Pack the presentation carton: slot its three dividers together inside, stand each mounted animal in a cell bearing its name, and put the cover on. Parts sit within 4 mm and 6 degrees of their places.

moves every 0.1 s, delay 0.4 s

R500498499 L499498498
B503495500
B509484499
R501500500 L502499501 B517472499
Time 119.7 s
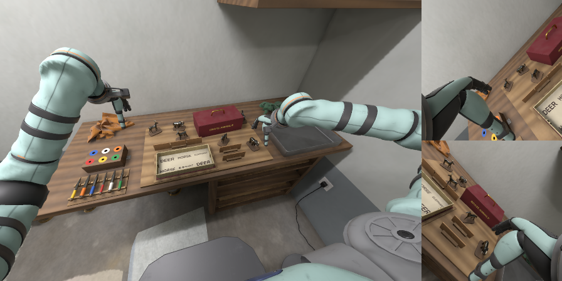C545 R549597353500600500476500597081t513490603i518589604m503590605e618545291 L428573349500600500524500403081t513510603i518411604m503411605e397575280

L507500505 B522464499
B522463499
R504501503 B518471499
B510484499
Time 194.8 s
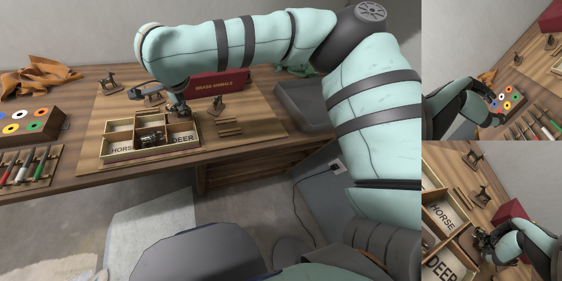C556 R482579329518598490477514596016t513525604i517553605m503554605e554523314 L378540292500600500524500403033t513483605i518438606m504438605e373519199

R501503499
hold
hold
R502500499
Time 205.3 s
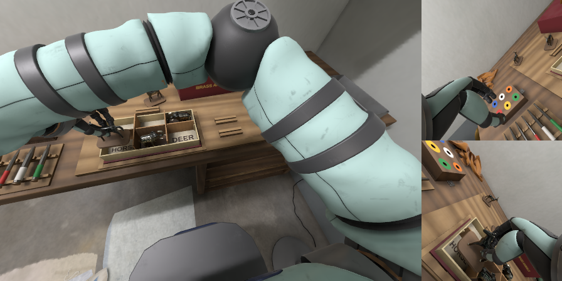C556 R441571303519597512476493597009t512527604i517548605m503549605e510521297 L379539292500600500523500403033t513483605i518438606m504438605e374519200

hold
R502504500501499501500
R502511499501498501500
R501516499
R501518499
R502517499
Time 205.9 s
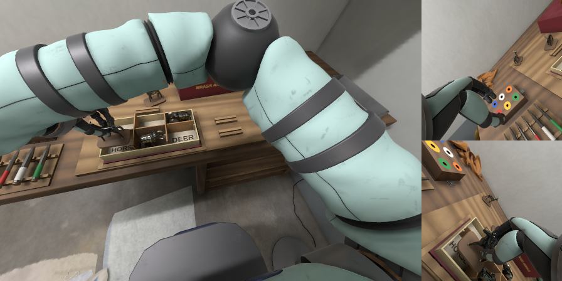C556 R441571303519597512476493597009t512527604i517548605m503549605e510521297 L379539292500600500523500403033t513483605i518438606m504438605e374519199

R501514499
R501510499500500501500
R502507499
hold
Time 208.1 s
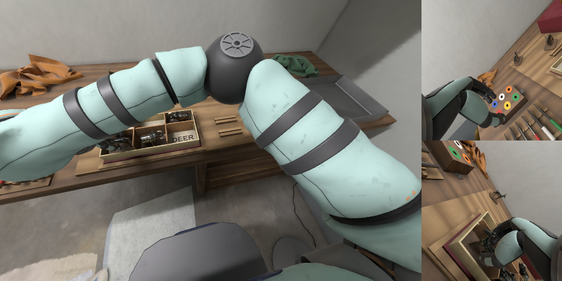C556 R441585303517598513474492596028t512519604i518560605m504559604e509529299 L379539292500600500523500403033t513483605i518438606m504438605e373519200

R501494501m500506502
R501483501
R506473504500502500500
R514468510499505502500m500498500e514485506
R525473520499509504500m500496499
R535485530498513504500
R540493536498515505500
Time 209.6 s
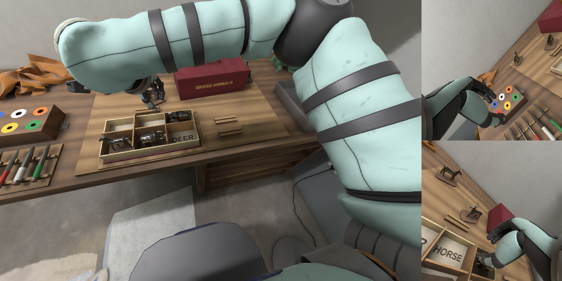C556 R468570328507600505512495599029t512519604i518560605m504560605e537519310 L379539292500600500523500403033t513483605i518438606m504438605e374519199

R541495535502516506500
R541495536503516506500
R541495536503516505500
R541495535503516505500
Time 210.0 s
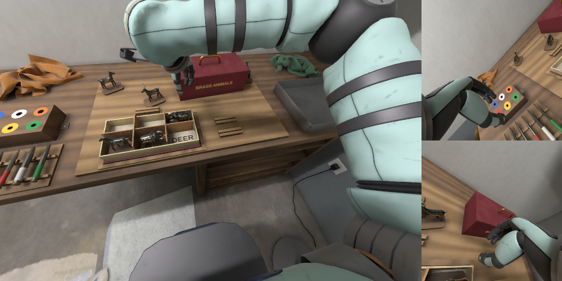C556 R486568345499600504536496593029t512519604i518560605m504560605e552518312 L378539292500600500523500403033t513483605i518438606m504438605e373519199

R541495535503516505500
R541495535503515505500
R541495535504515504500
R541496535504516504500
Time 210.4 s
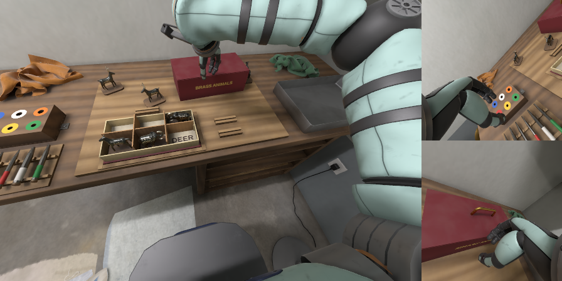C556 R503567361492599508558498581029t512518604i518560605m504560605e564521313 L378539292500600500523500403033t513483605i518438606m504438605e373519199

R541495535505516504500
R540495534505516504500
R540495534505516504500
R534500530506516503500
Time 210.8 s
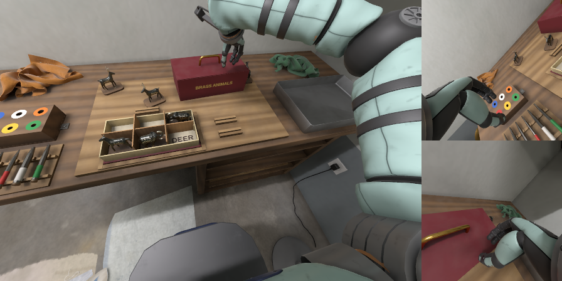C556 R521565377487598515576500565029t512519604i518560605m504560605e571523312 L378539292500600500523500403033t513483605i518438606m504438605e373519199

R525509521507516503500
R514513512506515503500
R506514504505512502500
R502511500503508501500
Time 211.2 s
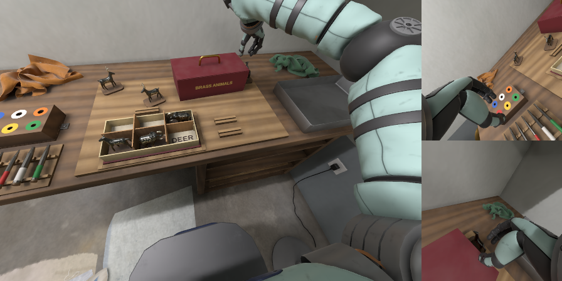C556 R539564393485596524589502545029t512518604i518560605m504560605e571526313 L378539292500600500523500403033t513483605i518438606m504438605e373519199

hold
hold
hold
hold
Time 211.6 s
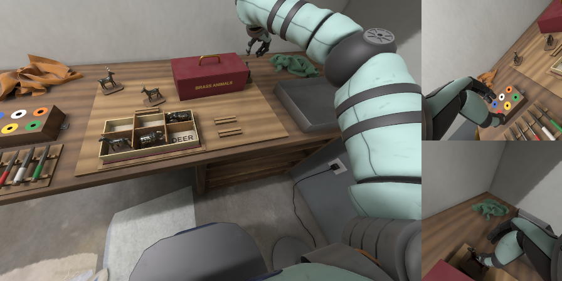C556 R546569400488593535597503524029t512518604i518560605m504560605e567531314 L378539292500600500523500403033t513483605i518438606m504438605e373519199

hold
R500499497
hold
R500499498
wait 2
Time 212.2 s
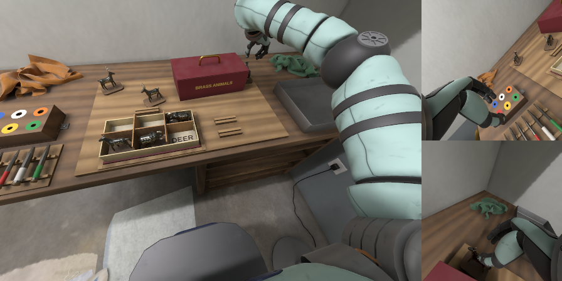C556 R546570400489593536598504521029t512518604i518560605m504560605e566531315 L378539292500600500523500403033t513483605i518438606m504438605e373518199

R501508499501499500500
R500518499
R501523499
R501523499
R501522498
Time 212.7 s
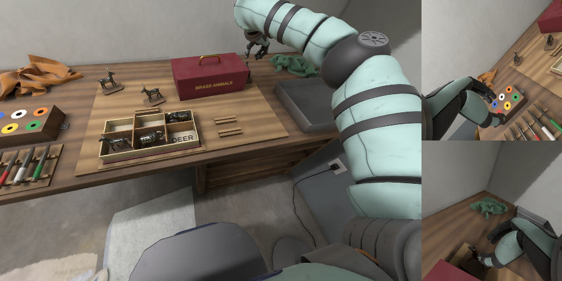C556 R546570400489593536598504521029t512518604i518560605m504560605e567531315 L378539292500600500523500403033t513483605i518438606m504438605e373519199

R501518498
R501510498
hold
hold
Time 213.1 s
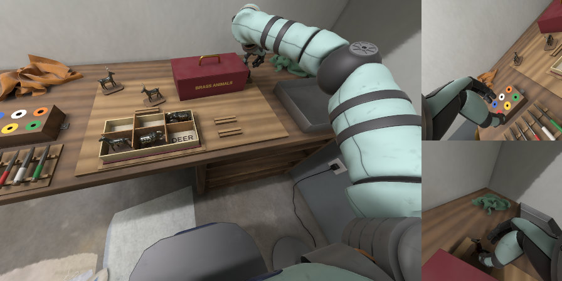C556 R546580400489592536597503522029t512518604i518560605m504560605e568536315 L378539292500600500523500403033t513483605i518438606m504438605e373519199

hold
Rt500504500i500496500m500495500
hold
Rt500504500m500495500
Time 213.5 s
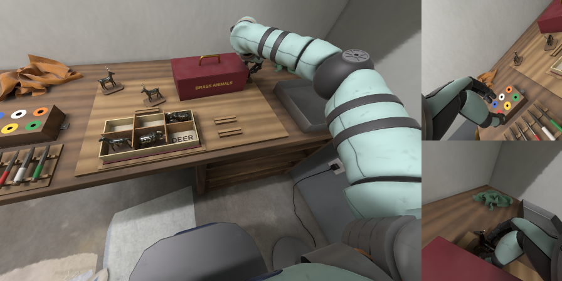C556 R546586400489592536597503522029t512518604i518560605m504560605e568538315 L378539291500600500523500403033t513483605i518438606m504438605e373519199

Rt500504500i500496500m500495500
Ri500496500m500495500
Rt500503500i500496500m500495500
Rt500503500i500496500m500494499
Rt500504500i500496500m500494500
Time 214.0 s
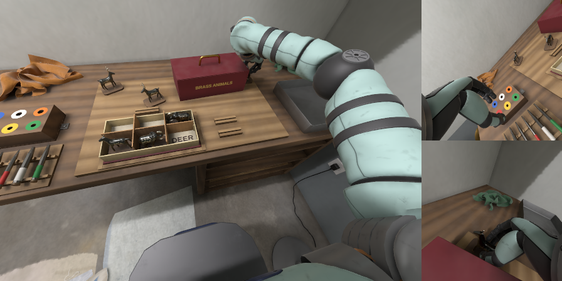C556 R546586400489592536597503522022t513522604i518557605m504556605e568538315 L378539292500600500523500403033t513483605i518438606m504438605e373519199

Rt500504500i500496500m500495500
Rt500503499i500499499m500500499
Rt501507498i500497499m500499499
Rt501511496i500495498m500498498
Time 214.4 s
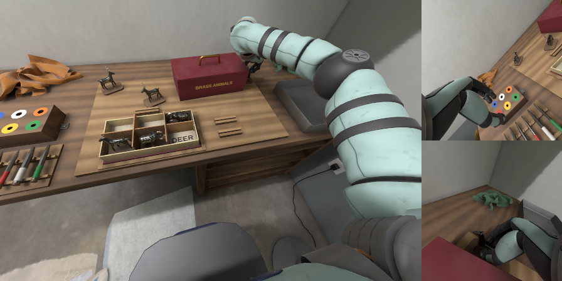C556 R546586400489592536597503522014t513525604i518553605m504550605e568538315 L378539292500600500523500403033t513483605i518438606m504438605e373518199

R501493499t501510497
R501483499t501510497i500493498m500495498
R501470498
R500457498
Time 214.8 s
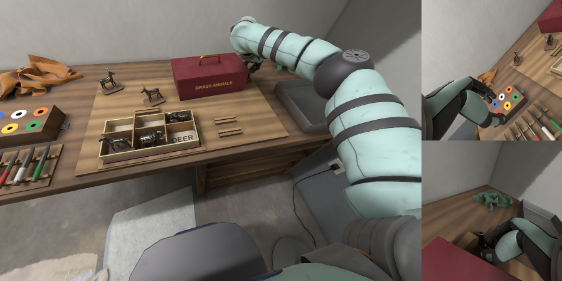C556 R546586400489592536597503522012t513526604i518552605m504549605e568538315 L378539292500600500523500403033t513483605i518438606m504438605e373519199

R500450497
R499448497500499500500
R495450493500497500500
R487454485500493500500e499476495
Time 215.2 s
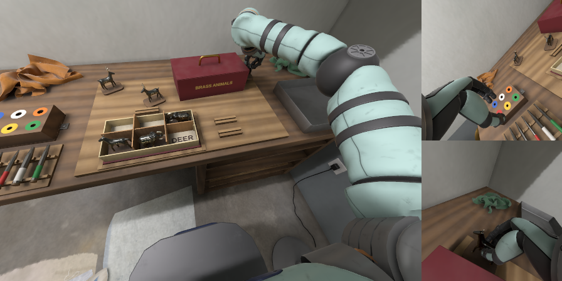C556 R546579400489592536597503522010t513527604i518551605m503549605e568535315 L378539291500600500523500403033t513483605i518438606m504438605e373518199

R479465478500488499500
R472480473500484499500
R469492470500483500500
R468500469500483500500
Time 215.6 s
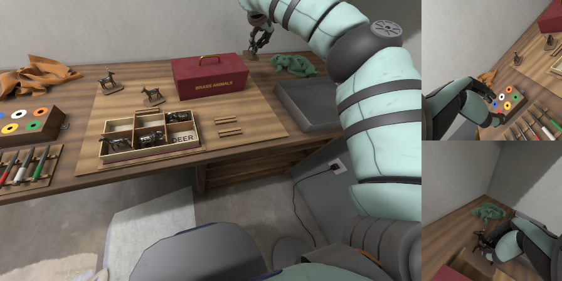C556 R544557399488592536597504524010t513527604i518551605m503548605e566526314 L378539291500600500523500403033t513483605i518438606m504438605e373518199

R468503469500482500500
R467504469500482500500
R467504469500482500500
R467504469500482499500
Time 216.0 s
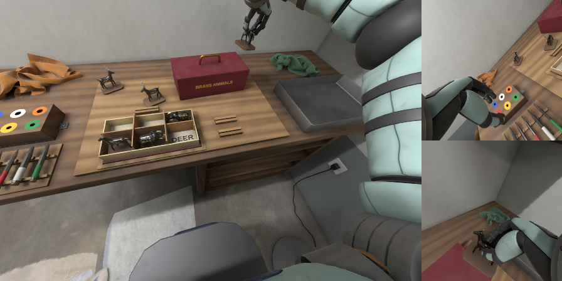C556 R532547388481592533589502545010t513527604i518551605m503548605e572519310 L378539291500600500523500403033t513483605i518438606m504438605e373518199

R468504469500482499500
R468504469500482500500
R467504469499482501500
R467504469499482500500
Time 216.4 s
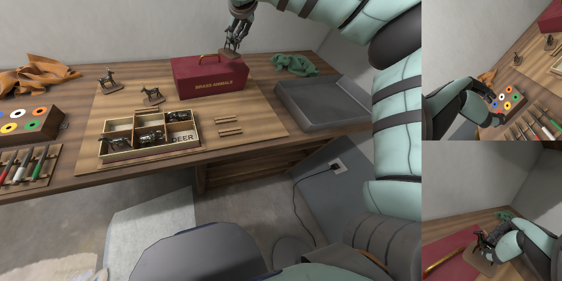C556 R517549375474592528574501567010t513527604i518551605m503548605e576518309 L378539291500600500523500403033t513483605i518438606m504438605e373518199

R467503469500482500500
R468503470501482500500
R468503470500482500500
R468503470500482500500
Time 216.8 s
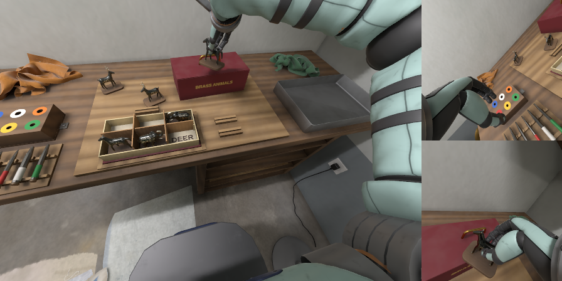C556 R503552362468593521554500584010t513527604i518551605m503548605e575519310 L378539291500600500523500403033t513483605i518438606m504438605e373518199

R468503470500483501500
R468503470500483501500
R468503470501482500500
R468503470501482500500
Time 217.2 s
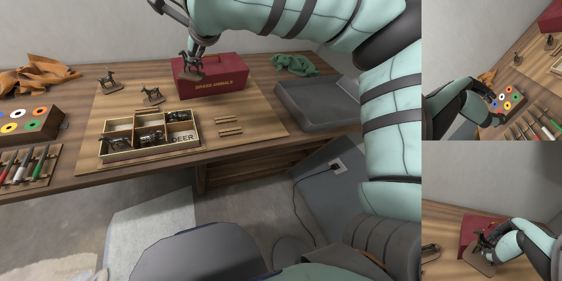C556 R487554348465593512529498596010t513527604i518551605m503548605e570520311 L378539291500600500523500403033t513483605i518438606m504438605e373518199

R469507470500483501500
R470513472500483501500
R477520479500487501500
R490526489500494501500
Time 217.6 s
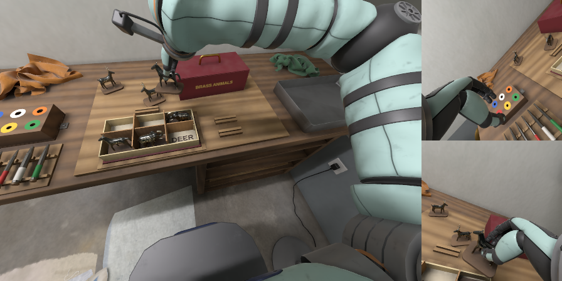C556 R472556335463593503502497600010t513527604i518551605m503548605e563523313 L378539291500600500523500403033t513483605i518438606m504438605e373518199

R499525496
R502517499
R502508500500500500500
hold
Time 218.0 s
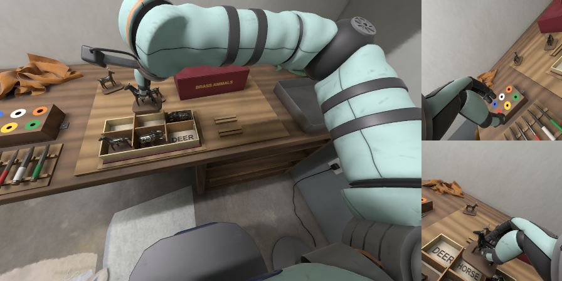C556 R459562324463593495479497598010t513527604i518551605m503548605e555529315 L378539291500600500523500403033t513483605i518438606m504438605e374519199

R501499499
hold
hold
hold
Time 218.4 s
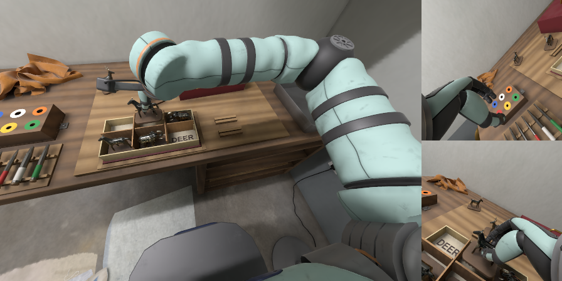C556 R458571323463593494477497597010t513527604i518551605m503548605e554534316 L378539291500600500523500403033t513483605i518438606m504438605e373518199

Ri499492497
R503497500
hold
hold
hold
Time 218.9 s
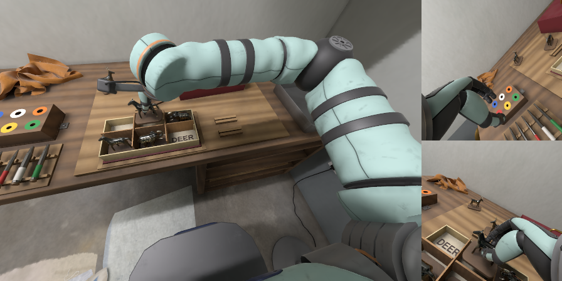C556 R458571323463593494477497597010t513527604i518551605m503548605e554534316 L378539291500600500523500403033t513483605i518438606m504438605e373518199

R501499499501498503500
R501501499501497505500
R502506500501497504500
R502511499501498503500
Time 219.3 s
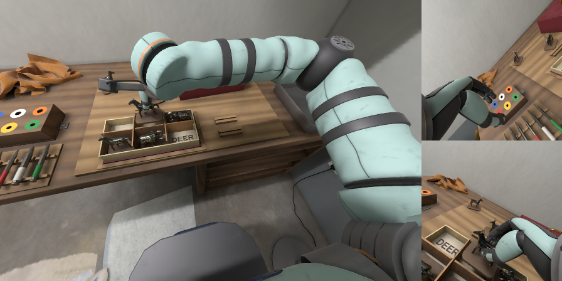C556 R459571323463593494477497597010t513527604i518551605m503548605e555534316 L378539291500600500523500403033t513483605i518438606m504438605e373518199

R502515499500499502500
R501517499
R501516499
R501513499
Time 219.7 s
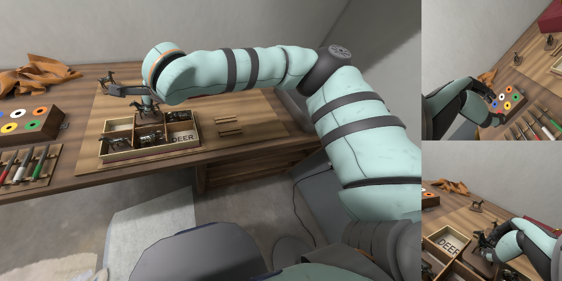C556 R459573323458591494474494596010t513527604i518551605m503548605e557538316 L378539291500600500523500403033t513483605i518438606m504438605e373518199

R501509499
R502505499
R502502499
hold
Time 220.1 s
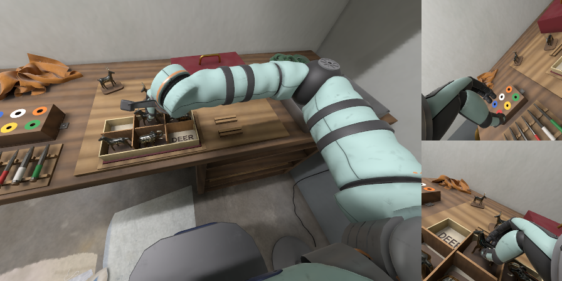C556 R459581323457590494473494596010t513527604i518551605m503548605e558544317 L378539291500600500523500403033t513483605i518438606m504438605e373518199

hold
Rt500507499i500495499m500497499
Rt500502500i500498500m500499500
Rt500499500i500501500m500501500
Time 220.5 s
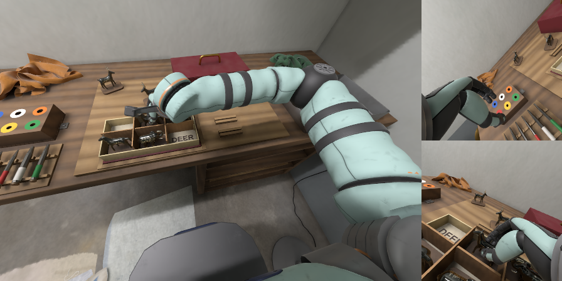C556 R459584323457590494473494596009t513527604i518550605m503548605e558546317 L378539291500600500523500403033t513483605i518438606m504438605e373518199

Ri500502500m500502500
Rt500499500i500502500m500502500
Rt500498500i500503500m500503500
Rt500494500i500506500m500507500
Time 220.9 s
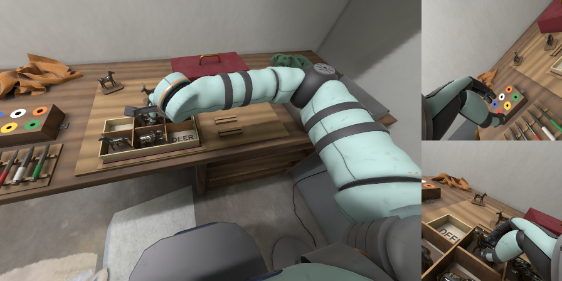C556 R459584323457590494473494596011t512526605i518551605m503548605e558546317 L378539291500600500523500403033t513483605i518438606m504438605e373518199

Rt500493500i500507500m500510500
Rt500495500
hold
hold
Rm500501500
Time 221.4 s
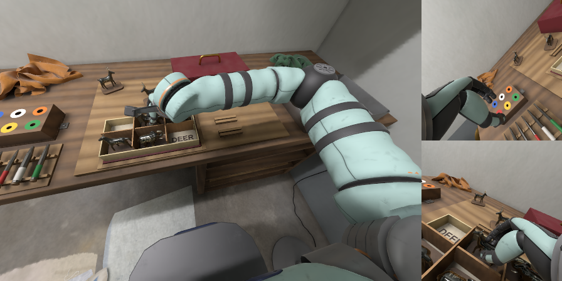C556 R459584323457590494473494596020t512522605i518556605m503553605e558546317 L378539291500600500523500403033t513483605i518438606m504438605e373519199

hold
hold
hold
hold
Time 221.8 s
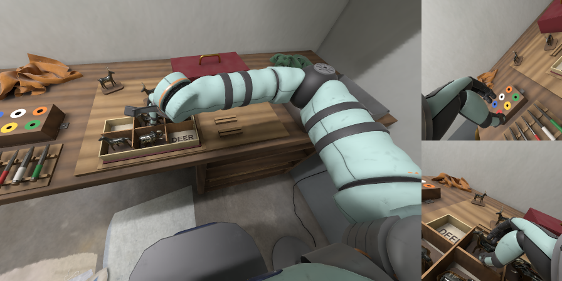C556 R459584323457590494473494596029t512519604i518560605m503560605e558546317 L378539291500600500523500403033t513483605i518438606m504438605e373519199

R501497499
R501489499
R501480500
R499477506502498496500
R497478512503496492500
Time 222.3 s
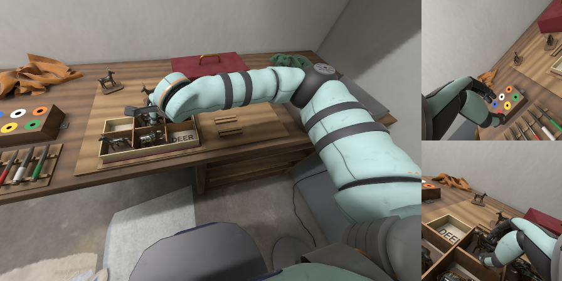C556 R459584323457590494473494596029t512518605i518560605m503560605e558546317 L378539291500600500523500403033t513483605i518438606m504438605e373518199

R495483517504495489500
R495488521505494487500
R495490522506494486500
R495491522506494486500
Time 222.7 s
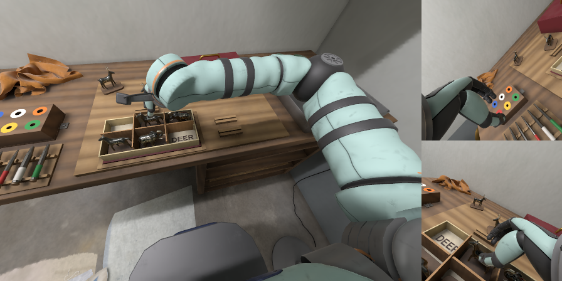C556 R458576325461592494471494595029t512518605i518560605m503560605e557541317 L378539291500600500523500403033t513483605i518438606m504438605e373518199

R495491521507494486500
R495491521507494486500
R495492521508494487500
R495492522508493487500
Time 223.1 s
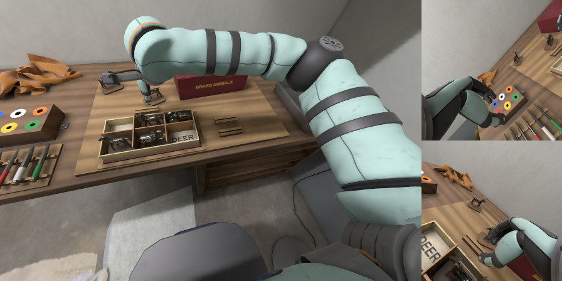C556 R456572335481598499461494592029t512518605i518560605m503560605e550535316 L378539291500600500523500403033t513483605i518438606m504438605e373518199

R495492521509493488500
R495495520509494488500
R496500518509494488500
R497506514509494489500
